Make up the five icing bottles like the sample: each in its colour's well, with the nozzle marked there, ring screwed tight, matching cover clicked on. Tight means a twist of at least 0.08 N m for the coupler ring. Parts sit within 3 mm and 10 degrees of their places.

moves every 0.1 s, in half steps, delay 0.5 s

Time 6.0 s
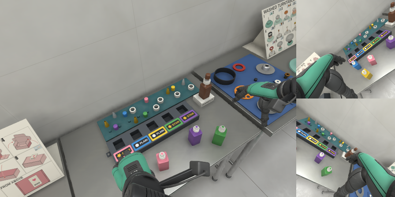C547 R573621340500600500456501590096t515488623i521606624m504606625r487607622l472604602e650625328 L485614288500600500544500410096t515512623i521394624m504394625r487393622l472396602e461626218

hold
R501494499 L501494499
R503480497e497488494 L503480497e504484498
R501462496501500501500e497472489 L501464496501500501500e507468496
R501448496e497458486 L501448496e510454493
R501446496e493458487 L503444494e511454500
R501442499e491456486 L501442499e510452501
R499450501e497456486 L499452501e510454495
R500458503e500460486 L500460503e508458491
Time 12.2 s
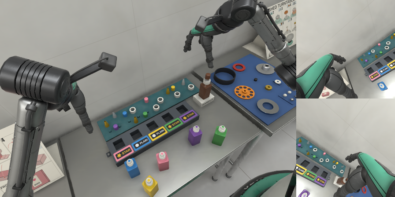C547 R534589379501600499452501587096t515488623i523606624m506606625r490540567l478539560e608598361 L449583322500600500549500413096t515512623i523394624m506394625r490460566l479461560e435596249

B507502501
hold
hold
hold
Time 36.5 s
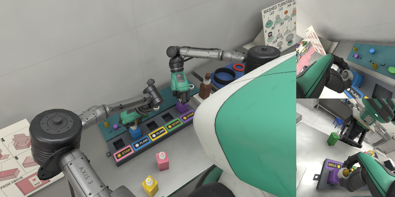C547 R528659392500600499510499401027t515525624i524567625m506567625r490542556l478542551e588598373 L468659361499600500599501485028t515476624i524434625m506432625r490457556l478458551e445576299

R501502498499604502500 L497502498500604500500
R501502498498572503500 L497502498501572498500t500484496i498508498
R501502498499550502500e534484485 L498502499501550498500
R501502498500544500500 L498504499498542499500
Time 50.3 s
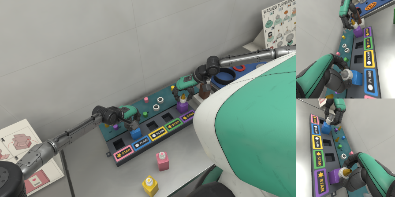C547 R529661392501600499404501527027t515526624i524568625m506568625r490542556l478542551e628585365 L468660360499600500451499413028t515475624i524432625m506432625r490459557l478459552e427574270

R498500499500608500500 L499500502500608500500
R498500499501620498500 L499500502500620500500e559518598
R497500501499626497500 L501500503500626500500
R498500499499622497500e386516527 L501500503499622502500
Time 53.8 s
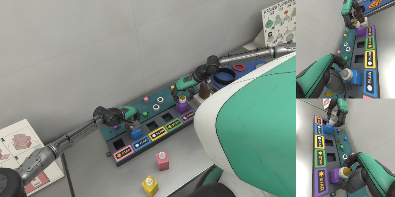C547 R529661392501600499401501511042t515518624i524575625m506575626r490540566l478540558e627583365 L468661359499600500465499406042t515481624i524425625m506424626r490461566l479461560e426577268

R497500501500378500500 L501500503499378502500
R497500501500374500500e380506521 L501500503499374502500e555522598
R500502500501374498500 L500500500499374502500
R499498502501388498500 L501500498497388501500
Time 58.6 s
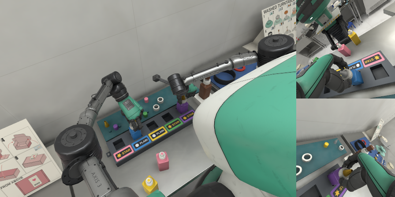C547 R528661392500600500556500583028t516525624i524568625m506569626r490543556l478542551e596590374 L467661360499600500433500574028t514474624i524431625m506431626r490457556l478458551e449596302

R503498499500374500500t499496500r500499504l500499503 L499498497501374498500i500495500r500501504l500501503
R501496498499378502500r500497504l501497504 L499496497501378498500i500498500r500503504l501502506
R502496501501390503500r500499506l501499505e574486467 L501500498501390498500t501501500r500501506l500500504e454480411
R502498501501400503500r500500504e549476475 L503498499503400499500r500501503l500500502e467458433
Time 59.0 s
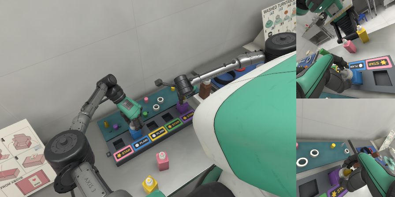C547 R528662392501600499527501596033t516522624i524570625m506571626r490543556l478542551e601589374 L468661360499600500413499549033t514477624i524429625m506429626r490457556l478458551e445596298

R501498503501414503500r500500504l500500503 L503498499503414499500r500500502l500500502e479436456
R501498503498430503500 L501500498501428498500r500500502e491426479
R501498503499438502500r500500502l500500502 L498500499500438500500
R501498503499442502500r500500502 L501500498500442500500r500500502l500500502
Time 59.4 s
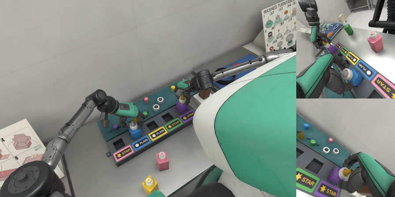C547 R528662392502600499446502584041t515519624i524575625m506575626r490540560l478539554e621586368 L467661360498600499406498467042t514482624i524424625m506425626r490459560l478460555e431595279

R499500502499442502500e493516505 L501500498500442500500r500500502
R499498502499442502500 L501498498500442500500l501500501
R500500500500440500500 L500498500500440500500l501501501
R499498502502440501500 L502498501502440501500
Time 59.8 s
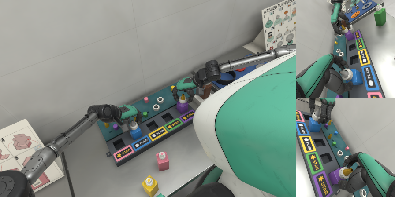C547 R529662392501600499409501541042t515518624i524575625m506575626r490540565l478539558e627582365 L467661360499600500439499421042t515482624i524425625m506424626r490460564l478460558e426584269

R500500500500434500500 L499500502502434501500
R500498500500414500500 L499498502500412500500
R500500500500392500500e420520528 L501500503500392500500e520524558
R499500502500380500500 L502500504499380502500
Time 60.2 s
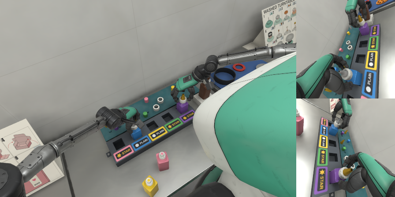C547 R529661392501600499400501501042t515518624i524575625m506575626r490540566l478539559e626584366 L468661359500600499475499403042t515482624i524425625m506424626r490460566l479460559e427575269

R498500503500376500500 L501500503501376503500e551520596
R497502501498374499500 L502500501499372502500
R497500501501376498500e380500508 L502498501499376502500e562530586
R498498499501396498500 L503500499497396501500
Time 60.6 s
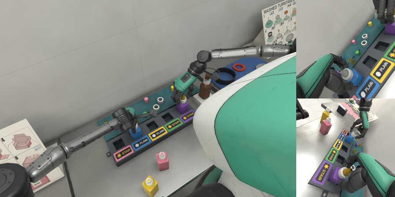C547 R529661392501600500414500450042t515518624i524575625m506575626r490540566l478539559e619588369 L468661359500600500528500404042t515482624i524425625m506424626r490460566l479461560e427579271

R500496500502422497500t500503500i500497500m500497500 L502500497497422501500t500497500i500503500m500504499
R503500499502458497500t500505500i500495500m500494500 L502500497497458501500t500495500i500505500m500506499
Rt500505500 Lt500495500i500505500
Rt500504500i500495500m500494500 Lt500496500i500505500m500505500
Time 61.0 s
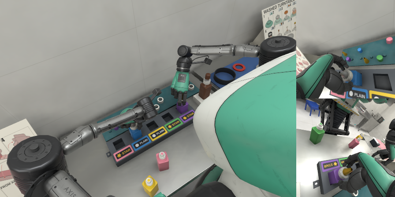C547 R528661393499600499483499401042t515518624i524575625m506575626r490540566l478539559e598592374 L468661360500600501592500460042t515482624i524425625m506424626r490460566l479461560e435584288

R500500500501504498500t500504500i500496500 L500500500500504500500t500496500i500505500m500504500
R499500502501526498500t500504500 L500500500500526500500t500499500i500501500m501500500
R502500501500554500500t501506499i499498500m500497499r500500499e539498504 L500500500500554500500t500494498i499502499m500502499r500500499l500500499e475478474
R503500502502586501500t501512497i499495498m500494497r500500497l501500498 L501500498500588500500t501487497i499504499m500505498r500500497l500500497
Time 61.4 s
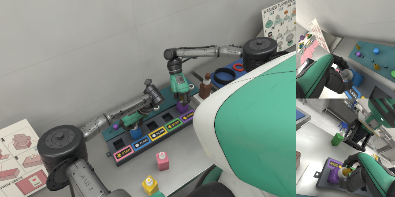C547 R528661393500600499529499404035t515521624i524571625m506571626r490540566l478539559e584591374 L468661360499600501600501505035t515478624i524428625m506429625r490460566l479461560e444589297

R504500500502610501500t502516496i498493498m500492497 L499500497500610500500t501483495i499507498m500508497l501500497e444466429
R503500499500624500500t501514496m500492497r500500497l501500497e617494489 L500500496500622500500t501485496r500500497
R503498499499628502500t501514496i499492498r500500497 L499500497500626500500t500484496i499508498r500500497l501499497
R503498499499626502500l501500498e614482473 L499500497499624497500e458480412
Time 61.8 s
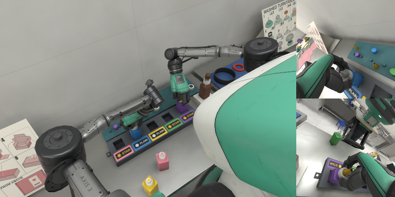C547 R528661393501600499518499402029t515524625i524569626m506568626r490540566l478539559e585591374 L468661360499600501600501493031t515477625i524432625m506431625r490460566l479461560e443589297

R501500498501620503500r500500497l500500498 L499500497499618497500r500500497l500500498
R501498498501598503500t502514496l500500498e570474473 L499500497501598498500m499508498r500500497l500500498e485466457
R501498498501574503500 L498500499501574498500
R500498500499560502500r500501497l500501498 L497500501501560498500
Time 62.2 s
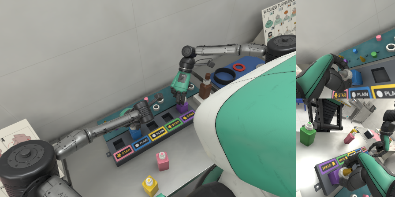C547 R528661393501600500444501417027t515526624i524569625m506568625r490540563l479539557e602591373 L468661360499600500567501426028t516474624i524432625m507431625r490460563l479461557e433582284

R501498498500556500500e517474491 L498500499501556498500r500499498l500499498
R501498498500556500500 L496500500501554498500
R499498497500554500500r500501498l500501498e513486494 L496500502500554500500e497526498
R499498497500554500500 L499500502500554500500r499499499l500499499e488564489
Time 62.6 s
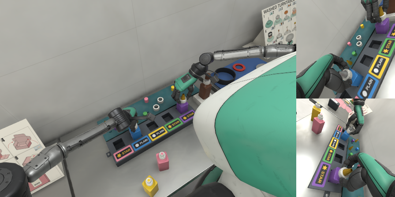C547 R529662392501600499402501478027t515526624i524568625m506568625r490540560l479540554e622587368 L468661360499600500497499400027t515474624i524432625m506431625r491460559l479460554e427578271

R499498497500554500500 L500500500499554497500e489578487
R500498500500556500500r499502499 L497498501499556497500e497574498
R500500500500568500500 L497498501501568498500r500498499e506572513
R500500500500582500500 L499500502500582500500
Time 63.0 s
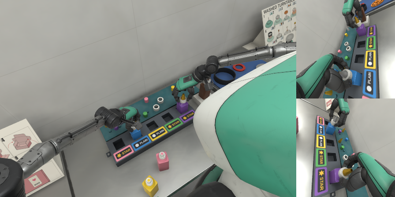C547 R529662392501600499402501518027t515526624i524568625m506568625r490541557l478541552e626582366 L468661360499600500459500409027t515474624i523432625m506431625r491459557l479459552e428572271

R498498499500594500500 L500500500500594500500
R498500499501608498500 L499500502500608500500
R497500501501620498500 L499500502500618500500
R497500501501626498500e391518534 L501500503500624500500e573504606
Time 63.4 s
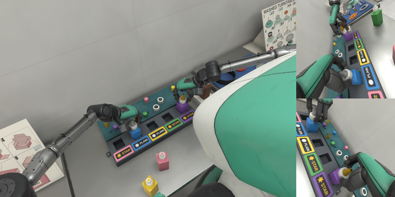C547 R529662392500600499416501554027t515526624i524568625m506568625r490542556l478541551e627582365 L467661360499600500427499431027t515474624i523432625m506431625r490459556l478459551e426586269

R500498500499622497500 L502500501499622502500t496485496e579488603
R501498498499604497500t508515497i498494499 L501500503499604502500
R499498497499578497500 L500498500498578503500t493486496
R498500496499544497500t511514497i498492498m500497499 L500498500501544503500t491486496
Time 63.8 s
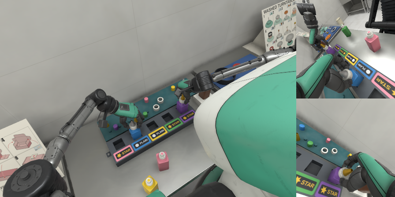C547 R529662392500600499470501595027t513526624i524568625m506568625r490543556l478541551e620585368 L467661360499600500400499494027t517474624i523432625m506432625r490457556l478459551e431595279

Rt510514497i498488497m500498500
Rt510511498m500499501 L501500503t489486496
Rt510510498i499490498m500500501
Rt507506499i499494499 Lt488486496i500506499
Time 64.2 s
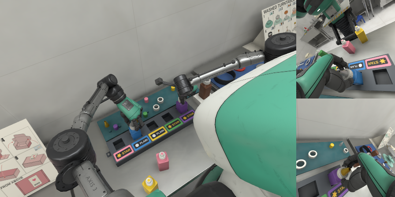C547 R529662393499600500545500589023t510528623i524568625m506563624r490543556l478541551e601589373 L468661360500600500424500565026t521474624i523431625m505433625r490457556l478459551e446595298

R496502502t502502500i500499500
R495502504498494499500t499500500i500501500m500501500
R496502502498478499500t500499500i500501500m500502500
R499502502499458502500t501499500i500502500m500503500e533484498
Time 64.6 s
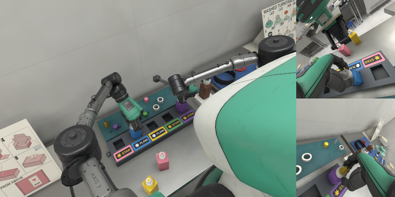C547 R529662392500600500556500583021t511529623i524568625m506561624r490543556l478541551e596591374 L467661360500600500432500574026t521474624i523433625m505433625r490457556l478459551e449595301

R502500501499426502500t502498500i500502500
R502500501500408500500t502494500i500506500m500509500r500499502l500499501
R503500499500418500500t504492500m500512500r500498504l500499504e571484485
R501500498500444500500t504502501i500494500m501503501r500497510l501498509 Lt489488496i500505498m502507497
R500498500500472500500t503506500i499494499m500496500 Li500505499
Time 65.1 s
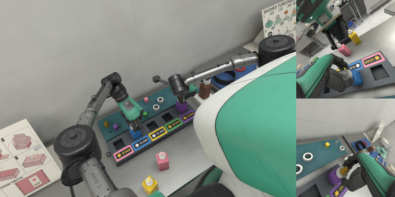C547 R528662392501600500551500586024t509527623i524570626m506562624r490543556l478541551e597591374 L467661360500600500432500574025t521473624i524433625m505433625r490457556l478459551e449595301

R500500500t502514498i499492498m500491499r500500503l501500502
Rt502517496i499493498m500490498r500500497l501500497 Lt488487496m501507498
R500500500500506500500r500500497l501500497 Lt488486496
R500500500500520500500t501516496m500491497r500500497l501500498
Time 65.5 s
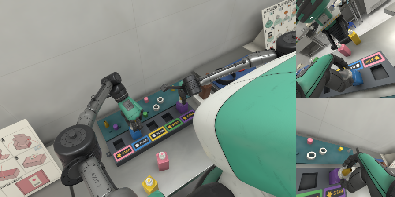C547 R528662392500600500499500600037t512521624i524576626m506571624r490542557l478541552e610587372 L467661360500600500432500574025t521473624i524433625m505432625r490457556l478459551e449596301

R500500500500540500500r500500497l501501498
R502500501499574502500l500500498e435512513 Lt488487496
R502500501498594499500r500501497l500500498
R500500500498584499500
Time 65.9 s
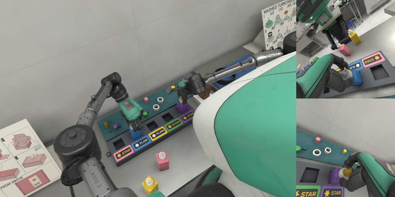C547 R528662392500600500487500599029t515525624i523569625m506569625r490540563l479540557e613586371 L467661360500600500432500574026t521473624i525433625m506432625r490457556l478459551e449596301

R500500500500558500500t507516496r500501498l500501498 Lt489488497i499504499m501507498
R500500500500530500500t510515496m499491497r500501498 Lm501506498
Lt489489497m500507498
Rt512515496r500501499l500501499 Lm500506498
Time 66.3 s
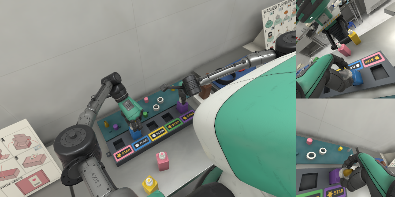C547 R528662392500600500515500599028t512526624i524568625m507569625r490540560l479540554e606588373 L467661360500600500432500574026t521473624i525433625m506432625r490457556l478459551e449595301

Lt489490496i499503499m500505498
Rt508510498i499495499m500494498 Lt490491497
R499500502500498500500t501503500i499498500m500499500 Lm501506498
R499500502500496500500t498499500i499500500m500502500l500499501 Lt489488497i499505499m501507498
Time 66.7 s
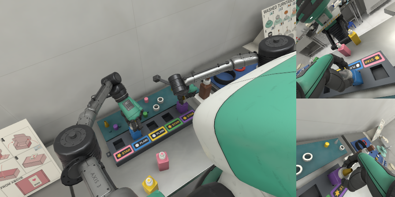C547 R528662392500600500556500583026t509527623i524568625m507569625r490541557l478540552e596591374 L467661360500600500432500574026t521473624i525433625m506432625r490457556l478459551e449595301

R499500502500496500500t499499500i500501500m500503500 Lt488486496m501508498
R499496502500496500500t500501500i500499500m500501500
R499476502t501500500i501500500m500501500e506482501
R502452501t500496500i500504500m500504500e506474501
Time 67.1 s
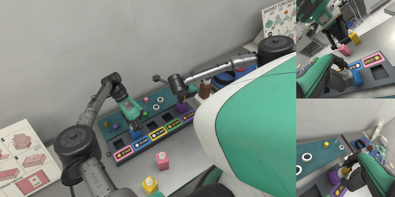C547 R528662392500600500556500583026t511527623i524569625m506567625r490542557l478541551e596591374 L467661360500600500432500574026t521473624i524433625m506431625r490457556l478459551e449595301

R500434500t503488500i500512499m500510500r500499504l501500502e509468500 Lt489487496
R499432495500494500500t504483501i499515500m500515501l501500503
R489448475500476500500t505487500l501499503
R479472451498456499500t503493500i500505500m500506500r500499505l500500502
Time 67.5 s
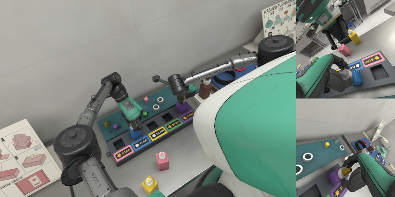C547 R528661392500600500554500584030t509525623i524570625m506570625r490542557l478541552e596591374 L467661360500600500432500574026t520473624i524433625m506431625r490457556l478459551e449595301

R467488428500434500500t502498500i500501500l500500502
R458496412500418500500r500500504l500500502e510486499 Lt489488496m500507497
R456500403500408500500r500500502e508486498
R455502401500406500500r500500502l500500502e508492498 Le503492506
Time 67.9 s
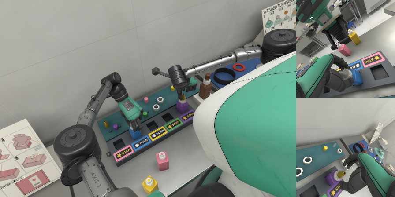C547 R528650392500600500553500585049t511515624i524580625m506579625r490541560l478540554e598585374 L467661360500600500432500574026t520473624i524433625m506431625r490457556l478459551e449595301

R455506398500406500500e509500500 Lt489487496m501508498
R455508398499406502500e503498499
R455510398497406501500l501499501e496498500 Lt488486496
R454508400497406501500e488498500
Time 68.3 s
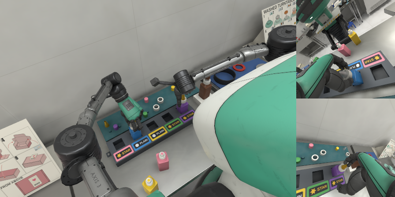C547 R522646379500600500513500599062t515508624i524585625m506585625r490540564l478540557e600583374 L467661360500600500432500574026t520473624i524433625m506431625r490457556l478459551e449595301

R452510399499406502500e482502503
R454512400499406502500e467498502
R453514402497406501500e455494502 Lt489487496m501507498
R453512402497406501500e443490499 Lt489488496i500504499
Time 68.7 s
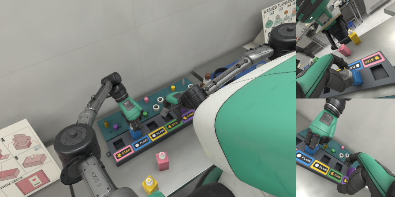C547 R512647358501600500449500586062t515508624i524585625m506585625r490540566l478540559e601581374 L467661360500600500432500574026t520473624i524433625m506432625r490457556l478459551e449595302

R452514399497406501500e426486497 Lm501506498
R453514402499406502500e412482489 Lm500507498
R453516404497410501500 Lt489489497
R457514413497418501500
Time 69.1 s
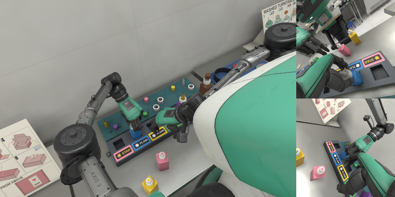C547 R503649337501600501407501536062t515508624i524585625m506585625r490540566l479539559e596581374 L467661360500600500432500574026t520473624i524433625m506431625r490457556l478459551e449595302

R465518432497436501500 Lt489488496m501508497
R476514454498456503500
R488508477499478502500
R498502492497492501500
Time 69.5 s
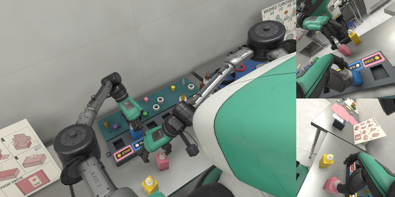C547 R494652317502600501405502470062t515508624i524585625m506585625r490540566l479539559e581578373 L467661360500600500432500574026t520473624i525434625m506431625r490457556l478459551e449595302

Lt489487496i499504499
Lt489486496
R499504502
R500518500 Lm499510497
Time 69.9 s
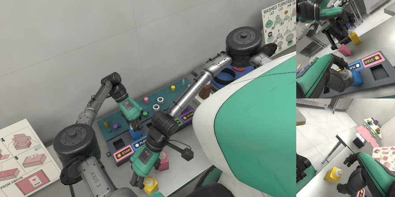C547 R486656302501600501429501430062t515508624i524585625m506585625r490540566l479539559e565580369 L467661360500600500432500574026t520473624i525434625m506431625r490457556l478459551e449595302

R502536501 Lt492488496
R502556501e489520496
R502566501t500504500i500496500m500497500
R503556499t500510500i500491500m500491500
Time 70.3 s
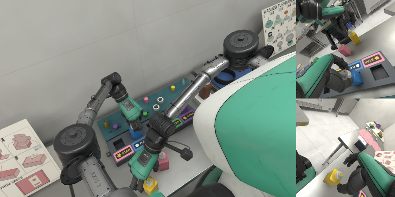C547 R486656301501600500431500427062t515508624i524585625m506585625r490540566l479539559e565581369 L467661360500600500433500574024t517472624i524435625m507430625r490457556l478459551e449595302

R502538501t500512500i500488500m500488500 Lt495492498i500501500m500508498
R500518500t500511500i500489500m500489500 Lt498498499i500501500m500502499
R500506500t500504500i500498500m500499500r500500499 L502500504501498503500t500501500i500499500m500499500
Rt501509499i499497500m500498499r500500497l500500498 L502500504501496503500t500501500i500498500m500499500
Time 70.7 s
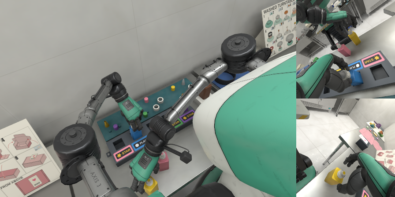C547 R486663301501600499431500428062t515508624i524585625m506585625r490540566l479539559e563584368 L467661360500600500433500574024t516472624i524436625m506430625r490457556l478459551e449594302

Rt501516497i499494499m500495498 L501496503t499500500i500499500
Rm500493498r500500497l501500497 L501476503500496500500t499500500i500499500
R500494500t501517496i499490498m500490498r500500497 L499452502500494500500t498502500i500498500m500498500
R500474500r500500497l501501497 L493430505500478500500
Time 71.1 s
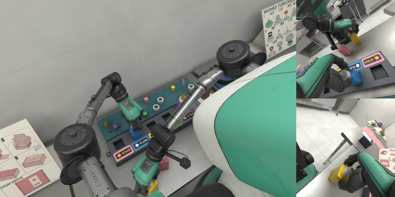C547 R486671301501600499431500428041t515518624i524575625m506575625r490540566l479539559e562589368 L467661360500600500433500574025t517472624i524436625m506430625r490457556l478459551e449594302

R501444503500504500500r500500497 L484424507499458502500t499502500i500497500m500499500r500501501l500500501
R501408514500512500500r500500497l500500498e525442509 L474444513499434502500t499502500i499497500m500501500r500502504l500501503e463474465
R502388533500526500500r500500497l500500498 L470472515500416500500e454484451
R503392566500550500500 L467496518500406500500t499502501i499498501r500501507l501502506e450498442
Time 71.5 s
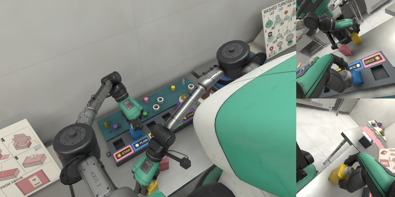C547 R486671301501600499431500428039t515520624i524575626m506575625r490540563l479539557e562589368 L467660360499600500431500573028t517474624i525434625m507428626r490457556l478459551e449594301

R503412596500574500500 L467508518500404500500r500501505l500500504e451504433
R505444616501590498500r499501499l500501499 L467520518500402500500r500500504l500500503e454506432
R507470624501596498500e562482508 L466526520502402501500r500500502l500500502e458502428
R507496629500600500500e548508509 L464534519502402501500r500500502e464500434
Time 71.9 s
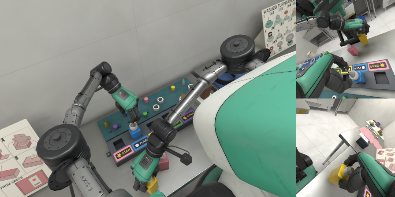C547 R486661303500600499428500430039t515520624i523574625m506574625r490540560l479540554e564583369 L465646362499600500414499551032t516476624i524431625m507427626r490458557l478459552e443588297

R504510629500602500500r500501499l500501499e528518507 L466538520503404499500e471496442
R504526629500602500500e506522506 L467542518503404499500l501500501e478490450
R506536626501598498500e491526504 L467544518502404501500r500500501e486480464
R505544611503584499500r500502499e480528502 L470544515502412501500e495468485
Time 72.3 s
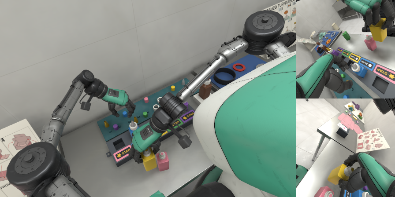C547 R487644320500600500405500470039t515520624i523574625m506574625r490540558l479540552e578568371 L458647365499600499401499487035t515478625i523429626m507428625r490460564l478460557e434588285

R505548595503572499500e472530500 L473542515502422501500e503460506
R503548575503558499500e470530499 L476544514502430501500e508470518
R502544552501542498500e475526500 L477548512501432503500e506504517
R503540532501526498500 L479552513501434503500e505536512
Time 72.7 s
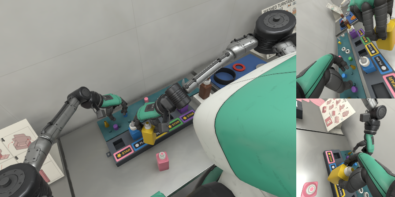C547 R488645346500600499408501539039t515520624i523574625m506574625r490541557l478541551e585571373 L451654369499600499432499427035t515478625i523429626m507428625r490460565l478460559e428587273

R503528515501514498500 L480552511502442501500e505548512
L483548509503456502500
R500502500 L491538504501476503500
R500498500
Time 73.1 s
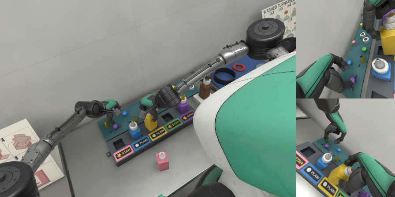C547 R489654366500600499440501580039t515520624i523574625m506574625r490543556l478542551e581577373 L445663373500600500482500402035t515478625i523429626m507428625r490460566l479460559e428581273

hold
hold
R503500499
R502504501
